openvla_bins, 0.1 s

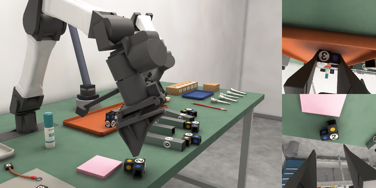R -10 111 576, 39 91 15, 11 -22 97, 63. L 20 50 1091, -47 83 -31, 72 15 -68, 46. Camera 1103, 1 -98 -22

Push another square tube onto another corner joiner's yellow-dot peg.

128 128 128 128 128 128 215 128 128 128 128 128 128 208
